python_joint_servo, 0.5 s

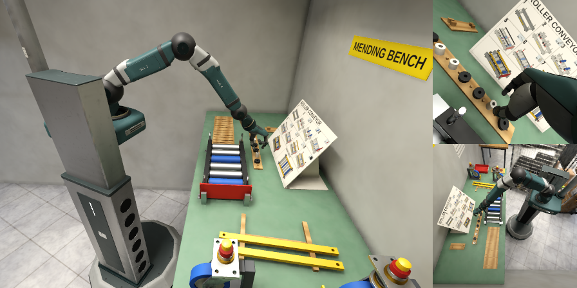R joints 59 56 89 -4 0, 410 -557 69, 2 -3 -100, 51 -86 4, 19, tips 15 23 124, 16 70 125, 6 44 74. Torso joints 750. Base. Camera -548 -728 654, 79 33 -52, 40 -92 2
arm.servo_j([1.033, 0.980, 1.548, -0.069, 0.000])
arm.gripper.move(0.019)
arm.move_thumb(0.015, 0.023, 0.124)
arm.move_index(0.016, 0.070, 0.125)
arm.move_middle(0.006, 0.044, 0.074)
torso.move(0.750)
base.move(0.000, 0.000, 0.000)

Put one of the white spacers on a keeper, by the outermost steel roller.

arm.servo_j([1.033, 1.063, 1.507, -0.111, 0.000])
arm.gripper.move(0.010)
arm.move_thumb(0.015, 0.029, 0.124)
arm.move_index(0.016, 0.065, 0.125)
arm.move_middle(0.006, 0.044, 0.075)
base.move(0.000, 0.000, -0.001)
